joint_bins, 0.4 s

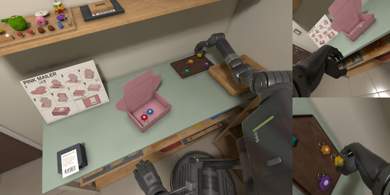R joints -11 50 62 63 38 -65 -28, 180 -841 899, -13 -16 -98, 78 -62 0, 37, tips 15 21 125, 21 73 126, 4 72 126, -13 67 122, -27 69 109. L joints 60 56 -69 121 63 -51 16, 420 113 984, 9 -11 -99, -64 76 -14, 40, tips 15 -20 124, 21 -74 125, 4 -75 126, -12 -75 121, -28 -76 110. Torso joints 354. Base. Camera 387 203 1640, 15 -58 -80, -98 -20 -4

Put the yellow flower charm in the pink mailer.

114 101 126 204 139 96 131 60 128 128 128 128 128 128 128 128 128 128 128 128 128 128 128 128 128 128 128 128 128 128 106 128 128 128 128 128 128 128 128 128 128 128 128 128 128 128 128 128 128 128
